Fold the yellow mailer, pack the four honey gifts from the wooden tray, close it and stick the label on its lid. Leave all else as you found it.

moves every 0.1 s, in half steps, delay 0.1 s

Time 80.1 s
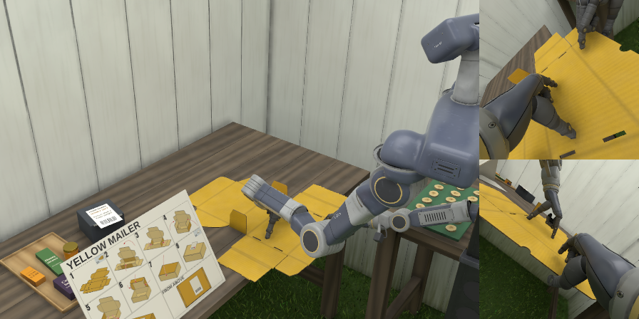C530 R580774606449582527427443538036t515511624i515581625m506544574r490540566l479539559e691719556 L534773610500600501437501423074t516514622i516395624m506456574r490460566l479461560e555721528

hold
R496502506 Lt497494502i498502501
R494502508 L500530496i498504502
R494502506 Li499506502
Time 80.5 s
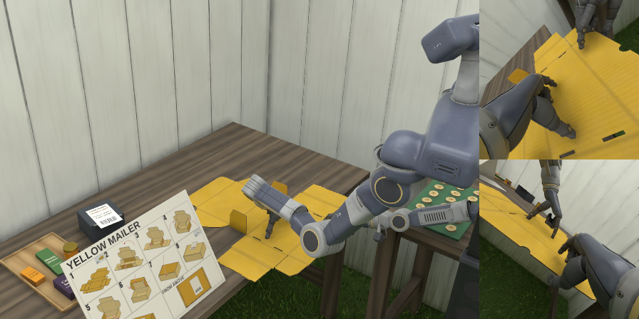C530 R580774607449582527427443538036t515511624i515581625m506544574r490540566l479539559e691719556 L534773610500600501437501423074t516514622i515394623m506456574r490460566l479461560e555721528

Lt497493502i499507502
hold
Li499508502
R496492502 Lt497492502
R492472503496498494500 Lt496491502i499509502
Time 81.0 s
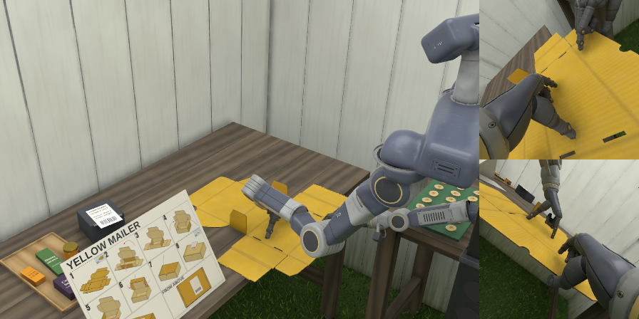C530 R579774607449582527427443538036t515511624i515581625m506544574r490540566l479539559e690720557 L534773610500600501437501423074t516514622i515395624m506456574r490460566l479461560e555721528

R485454509493494486500 Li499510502
R473442520491492481500t500501500
R458438529489492479500t499504500 Lt496489503i499512503
R450446537489490477500 Lt497489503i500513503
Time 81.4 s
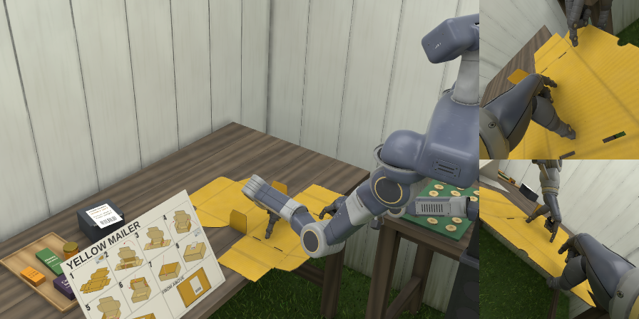C530 R577766608456587521421451537041t516507624i515581625m506544574r490540566l479539559e687720554 L534773610500600501437501422074t515515622i514395623m506456574r490460566l479461560e555721528

R447460543491494481500t500508500 Lt497488503i501514504
R447476545495504490500t500509500 Lt498488503
R449492547498512496500t500510500 Li502513504
R451506543500514500500t499512500
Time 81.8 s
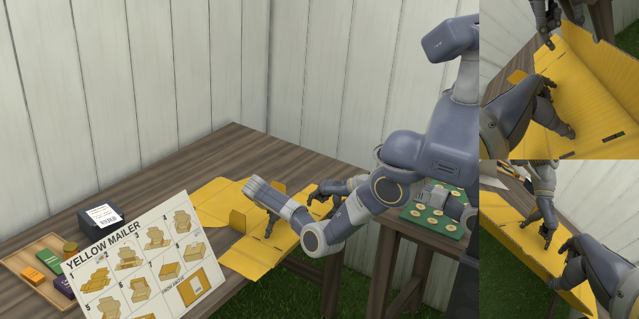C530 R567758616467593515415464538041t516506624i515581625m506544574r490540566l479539559e672729562 L534773610500600501437501422073t515515622i513396624m506456574r490460566l479461560e555721528

R458518537500514502500t499512500 Lt498489502i503513503
R464526532500512502500t499510500 Lt498490502i503512503
R475524522502508500500
R485516513502504500500t499506499 Lt497492502
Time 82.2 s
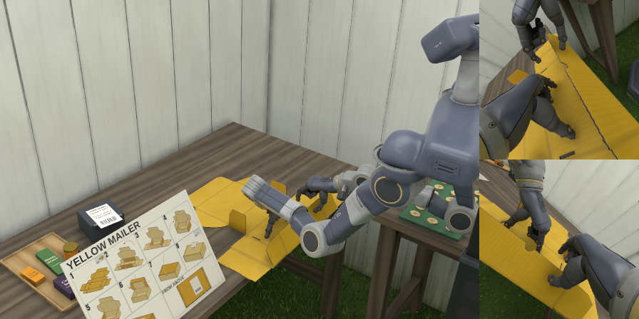C530 R559760624469594517419465547034t515513624i515581625m506544574r490540566l479539559e665732571 L534773610500600501437501422073t515514622i514396624m506456574r490460566l479461560e555721528

Lt496493501
hold
Li503513503
R508502502500498502500t499505500
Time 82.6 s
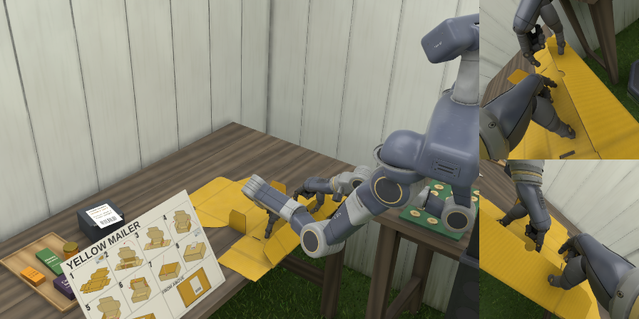C530 R557761625470594518420465548034t515513624i515581625m506544574r490540566l479539559e664733572 L534773610500600501438501422073t515514622i515395624m506456574r490460566l479461560e555721528

R546490499500490502500
R576484499502484502500
R582498503504480506500t498501500
R573514511503476510500t498500500
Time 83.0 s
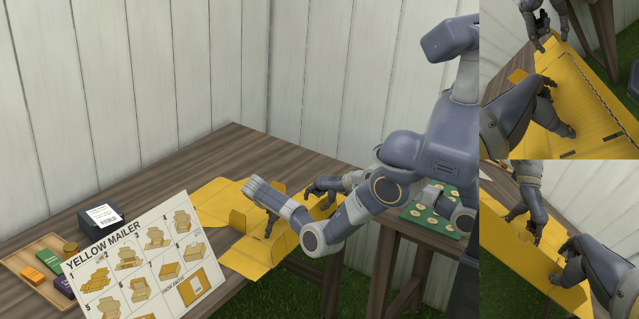C530 R566759624468593516417464543031t515517624i515581625m506544574r490540566l479539559e669730564 L534773610500600501438501422073t516514622i516395624m506456574r490460566l479461560e555721528

R567524516503476512500t499498500
R561532520505476512500t500497500 Lt495493501
R557536522505476512500t501496500
R545528521505480512500
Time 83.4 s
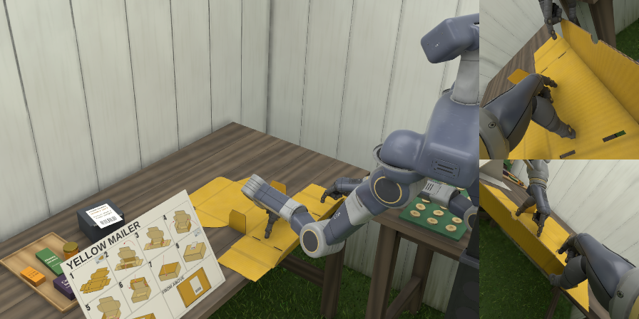C530 R583764628456589512414454524033t514515624i515581625m506544574r490540566l479539559e678727560 L534773610500600501438501422073t516514622i515395624m506456574r490460566l479461560e555721528

R521512513t501498500
R504504504
hold
hold
Lt494493501
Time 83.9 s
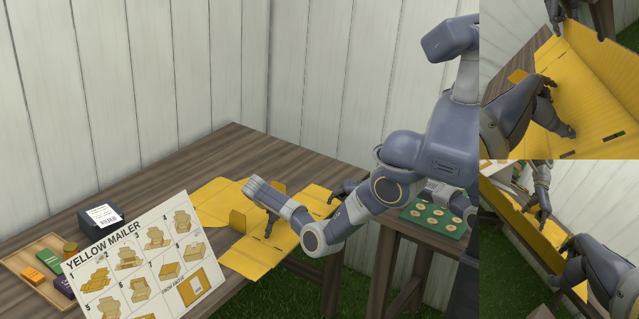C530 R588767630451587511415450518035t515512624i515581625m506544574r490540566l479539559e678727560 L534773610500600501438501422073t515514622i515395624m506456574r490460566l479461560e555721528

hold
R496500504500498500500
R483490523500492500500
R465482542498484500500
R445480545498468500500
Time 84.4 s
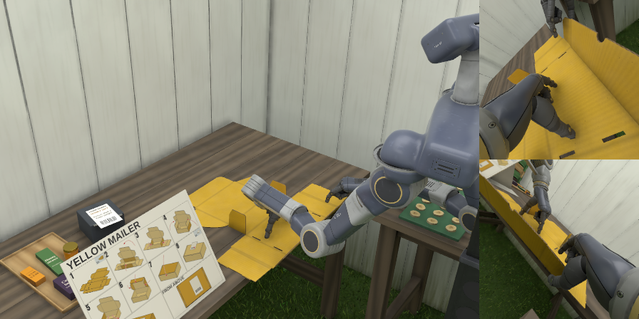C530 R585765633451587509415450514035t515512624i515581625m506544574r490540566l479539559e676728563 L534773610500600501438501422073t515514622i515395624m506456574r490460566l479461560e555721528

R428480534500452500500
R421482513500446500500
R423486489500444500500t499501500
R434490464500444500500
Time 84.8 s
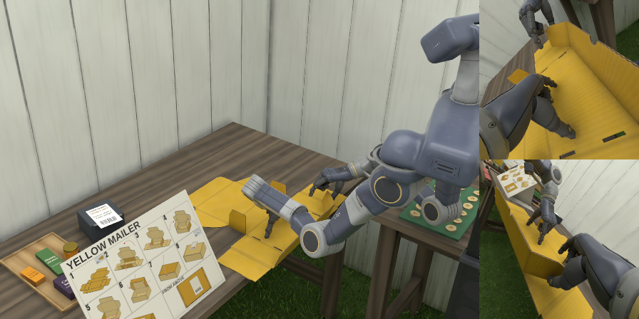C530 R570761637451586490415450483037t516511624i515581625m506544574r490540566l479539559e655734581 L534773610500600501438501422073t515514622i515395624m506456574r490460566l479461560e555721528

R447492445500446500500
R468496432500446500500t499502500 Lt495493500
R487498427500448500500
R504504432500454500500t500503500
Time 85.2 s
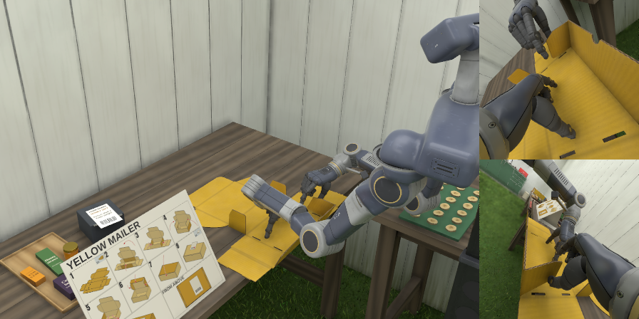C530 R561759623459586471430450450037t514511624i515581625m506544574r490540566l479539559e642733592 L534773610500600501438501422073t516514622i516395624m506456574r490460566l479461560e555721528

R516510441500460500500 Lt501494501
R519512453498468500500 Lt497493501
R516504469498478498500
R501458492502500496500t502502501 Lt496493502
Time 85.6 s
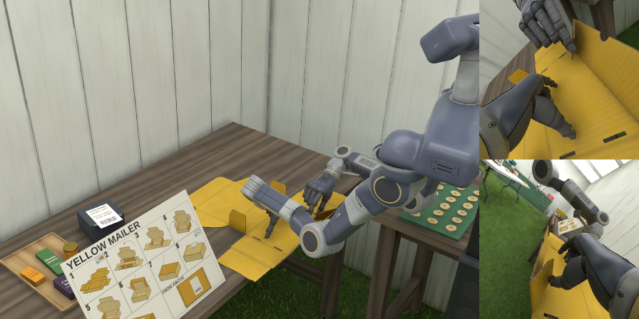C530 R565761611468586461446450432035t513512624i515581625m506544574r490540566l479539559e640732594 L534773610501600502438502422074t517515620i516396624m506456574r490460566l479461560e555721528

R487412515504522494500t502501501
R496400538506532494500
R512416557506536492500t501499500 Lt498493502
R535452576504534492500 Lt496493502
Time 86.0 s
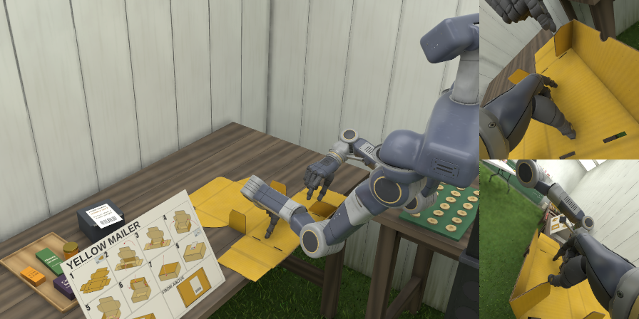C530 R564744616467589470434455440034t515513625i515581625m506544574r490540566l479539559e640732594 L534773610501600502438502422073t516515621i516396624m506456574r490460566l479461560e555721528

R556486590504530492500t500499499 Lt498493502i501513503
R566510594504526492500
R566524592504520494500 Lt496493502
R567542586502510496500 Lt498493502
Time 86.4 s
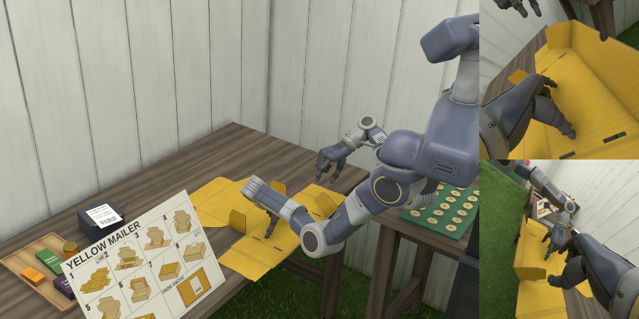C530 R577741636466592480420461455035t515512624i515581625m506544574r490540566l479539559e640732597 L534773610501600502437502422073t516515621i515396624m506456574r490460566l479461560e555721528

R565556580502504498500
R563562578e491486542 Lt497493502
R559566574500498500500
R548574557496492508500
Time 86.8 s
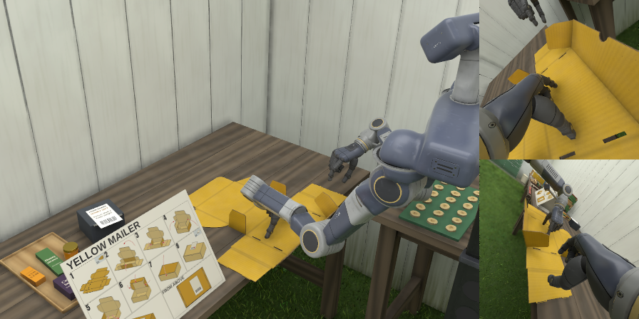C530 R591754654466592482418461457035t515512624i515581625m506544574r490540566l479539559e639730604 L534773610501600502437502422073t516515621i515396624m506456574r490460566l479461560e555721528

R539582543493488514500 Lt496493502
R524562526493490512500 Lt497493502i502512503
R509526509 Lt501493502
Lt498493502i502512503
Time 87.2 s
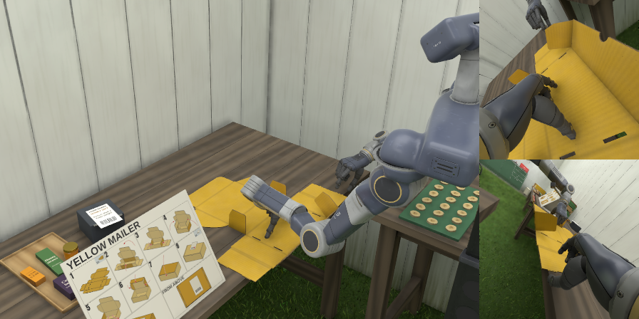C530 R598768663460588475425452454035t515512624i515581625m506544574r490540566l479539559e641725617 L534773611501600502437502422074t516515621i515397624m506456574r490460566l479461560e555721528

Lt496492502
hold
Lt496493502
hold
R498500498
R498500496 Lt499493502
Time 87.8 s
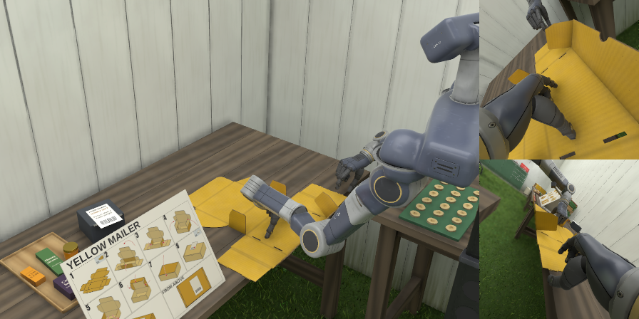C530 R598768662460588475425453454035t515512624i515581625m506544574r490540566l479539559e641725617 L534773611501600502438502422074t516515621i515397624m506456574r490460566l479461560e555721528

Lt497493502
Lt501493502
Lt496493502
Lt497493502
Lt496493502
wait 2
Lt499493502
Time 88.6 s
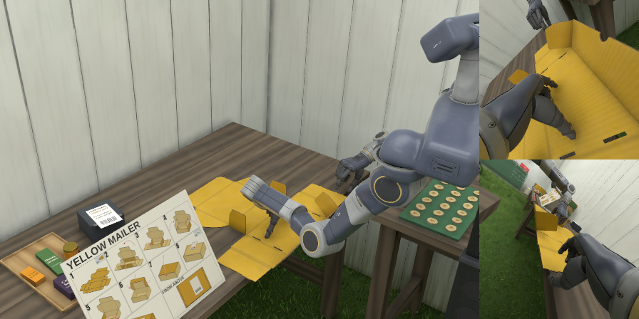C530 R598768662460588475425453454035t515512624i515581625m506544574r490540566l479539559e641725617 L534773611501600502437502422074t516515621i515397624m506456574r490460566l479461560e555721528

Lt497493502
Lt498493502
Lt496493502
hold
Lt498493502
Lt497493502
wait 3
Lt496493502
hold
Lt498493502
Lt497493502
Lt496492502
hold
Lt498493502
Lt497493502
Lt496492502i501512503
hold
Lt498493502
Lt496492502
Lt497493502
Lt498493502
Lt497492502
Li502512503
Lt498493502
Lt497493502
Lt496492502
R498512498500500502500
R496538496496500508500 Lt498493502
R491546487495500510500 Lt497493502
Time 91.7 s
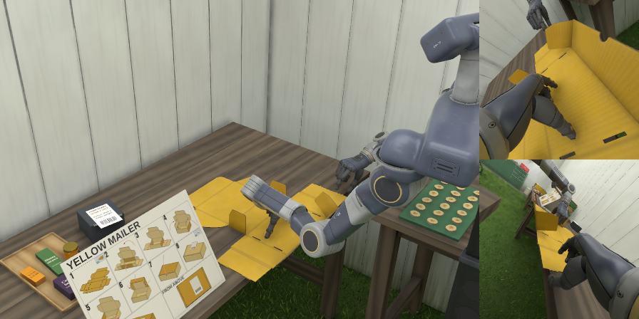C530 R598769662460588475425453454035t515512624i515581625m506544574r490540566l479539559e641725617 L534773610501600502437502422074t516515621i515397624m506456574r490460566l479461560e555721528

R481526477
R474508468 Lt496492502
R474502468 Lt498492502
R482500475 Lt497492502
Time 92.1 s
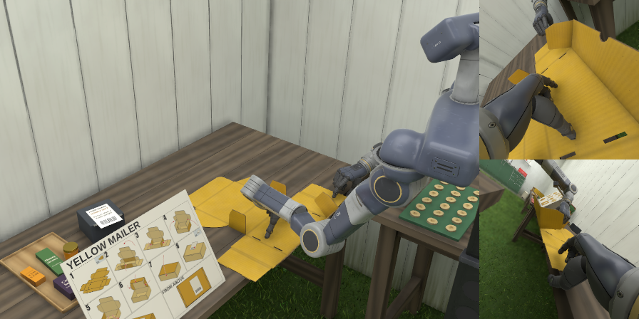C530 R595775657456586473427448455035t515512624i515581625m506544574r490540566l479539559e641726615 L534773611501600502437502422074t516515621i515397624m506456574r490460566l479461560e555721528

R491500487 Lt496492502
hold
Lt499493502
Lt497493502
